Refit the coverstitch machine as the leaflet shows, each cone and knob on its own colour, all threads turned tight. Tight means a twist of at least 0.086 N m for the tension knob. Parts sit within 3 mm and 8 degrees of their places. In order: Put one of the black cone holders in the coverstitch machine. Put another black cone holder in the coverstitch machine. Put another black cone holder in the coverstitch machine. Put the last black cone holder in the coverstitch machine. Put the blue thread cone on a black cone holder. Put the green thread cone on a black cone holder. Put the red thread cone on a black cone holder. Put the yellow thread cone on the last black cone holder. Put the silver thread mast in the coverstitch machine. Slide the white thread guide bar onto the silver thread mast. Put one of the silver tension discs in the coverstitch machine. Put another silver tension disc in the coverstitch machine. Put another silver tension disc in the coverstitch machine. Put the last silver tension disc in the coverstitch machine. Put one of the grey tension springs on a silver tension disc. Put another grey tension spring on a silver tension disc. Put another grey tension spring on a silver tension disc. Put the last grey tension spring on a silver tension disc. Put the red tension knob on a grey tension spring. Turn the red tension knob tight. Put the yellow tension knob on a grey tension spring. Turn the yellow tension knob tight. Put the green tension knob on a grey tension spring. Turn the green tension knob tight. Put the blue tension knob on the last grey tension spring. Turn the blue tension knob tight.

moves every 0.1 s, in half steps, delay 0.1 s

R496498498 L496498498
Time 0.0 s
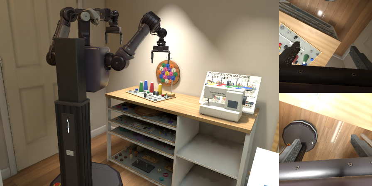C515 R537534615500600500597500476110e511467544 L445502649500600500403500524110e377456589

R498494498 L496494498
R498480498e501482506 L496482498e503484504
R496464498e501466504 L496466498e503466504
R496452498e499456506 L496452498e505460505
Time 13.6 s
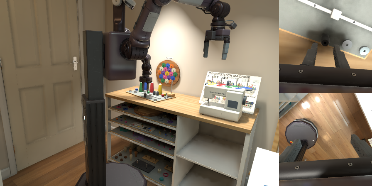C515 R588513486500600500540500408110e515446463 L513605674500600500583500444035e461480674

L498528502
L498528502
L498524502500498500500
L498518500
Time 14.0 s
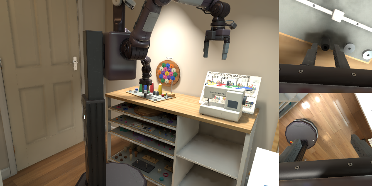C515 R588513486500600500540500408110e515446463 L513610674500600500583500444035e464483674

L498514500
L498510500
hold
hold
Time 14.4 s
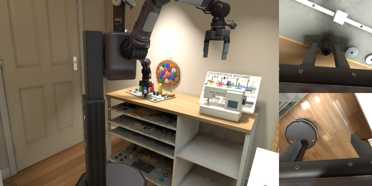C515 R588513486500600500540500408110e515446463 L513613674500600500584500445035e466485674

hold
L498498498500500500496
hold
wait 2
L498498500500500500496
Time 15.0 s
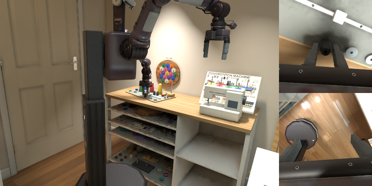C515 R588513486500600500540500408110e515446463 L513613674500600500584500445027e466485674

hold
L498500500500500500496
hold
L498500500500500500496
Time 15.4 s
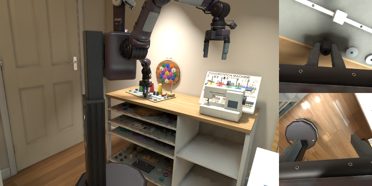C515 R588513486500600500540500408110e515446463 L513613674500600500584500445023e466485674

hold
L498500500500500500496
hold
L498488500
L498470500
L498446504
L497422512500500500505
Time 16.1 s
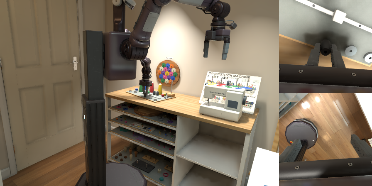C515 R588513486500600500540500408110e515446463 L513609674500600500583500445023e462481674

L495406522
L496404532
L495408544
L495414556
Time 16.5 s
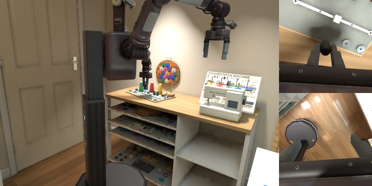C515 R587513486500600500540500408110e515446463 L513589680500600500583500445023e452472671

L494418564
L494420568
L494422568
L494422568
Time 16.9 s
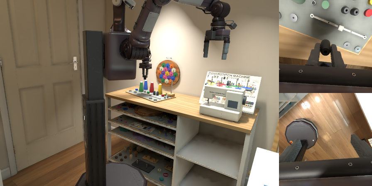C515 R588513486500600500540500408110e515446463 L512571695500600499583500445023e449465668

L494422568
L492422567
L494422566
L494424566502502500500e540490489
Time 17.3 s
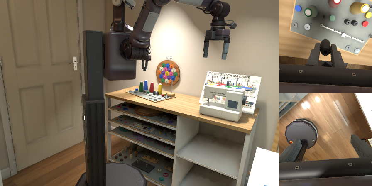C515 R588513486500600500540500408110e515446463 L510553710500600499584500445023e453460664

L494430562e545498492
L493440554500500500500
L495454540
L497468526
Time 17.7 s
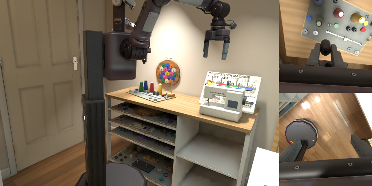C515 R588513486500600500540500408110e515446463 L510539723500600499583500444023e462459662

L496482514
L496492503
hold
L498498498
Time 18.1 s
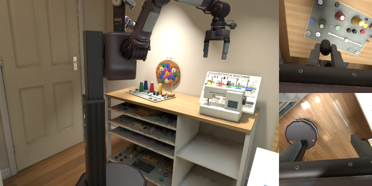C515 R588513486500600500540500408110e515446463 L509536726500600500583500444023e464459661

hold
B500500498
B502500491
B504500482
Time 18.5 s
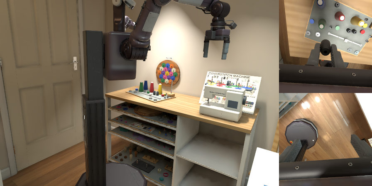C515 R587513484500600500538500407110e514446463 L513536725500600500582500443023e465459661

B506500473
B508500464
B510500456
B511499448
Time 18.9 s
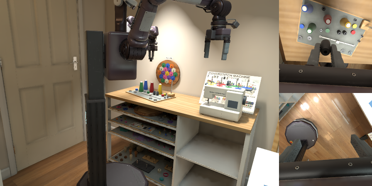C515 R582513470500600500527500404110e509446458 L538536718500600500575500433023e481459660

B513499442
B514499436
B515499431
B515499427
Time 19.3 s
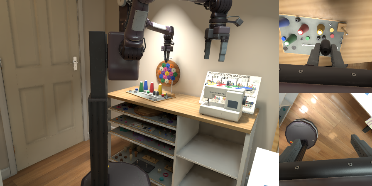C515 R570513447500600500506500400110e496446451 L577536699500600500559500420023e509459654

B516499423
B517499422
B517499421
B517499422
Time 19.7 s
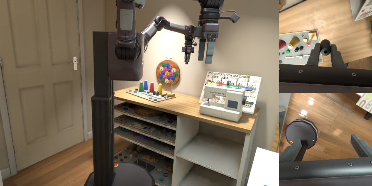C515 R552513426500600500485500401110e479446445 L613536671500600500541500409023e540459640

B517499423
B516499426
B515499429
B514499434
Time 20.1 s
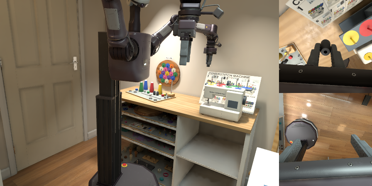C515 R526513407500600500460500408110e461446444 L648536628499600500516500401023e566459619

B513499440
B512500446
B510500453
B508500461
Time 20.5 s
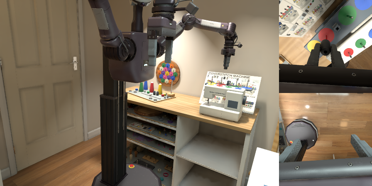C515 R507513399500600500446500416110e449446446 L663536597499600500500500400023e582459601

B506500470
B505500479
B503500488
hold
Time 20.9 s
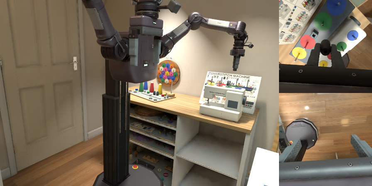C515 R500513396500600500441500419110e444446447 L667536586500600500495500400023e588459592

hold
hold
hold
hold
